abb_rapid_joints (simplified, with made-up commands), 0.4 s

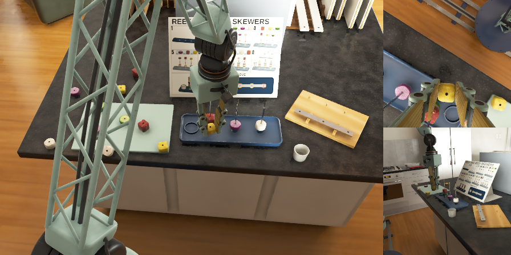R joints 25 26 128 0 27 -49, 550 -242 119, 0 0 -100, -41 91 0, 32. Torso joints 163. Camera -220 -251 1018, 65 6 -76, 9 -100 -1
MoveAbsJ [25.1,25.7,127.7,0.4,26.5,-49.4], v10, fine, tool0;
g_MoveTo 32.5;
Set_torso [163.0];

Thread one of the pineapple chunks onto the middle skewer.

MoveAbsJ [26.9,23.3,118.1,-0.1,38.4,-37.2], v300, fine, tool0;
g_MoveTo 28.4;
